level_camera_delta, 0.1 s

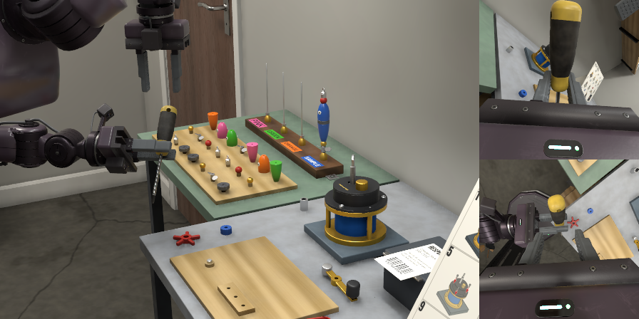R -163 409 1452, 0 100 0, 98 0 -20, 50. L -159 533 1430, 98 -1 -19, -14 -73 -67, 24. Base. Camera 693, -1 36 93, 100 4 0

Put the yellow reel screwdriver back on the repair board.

R500500500500500500500 L500499499456500510477 B500500500
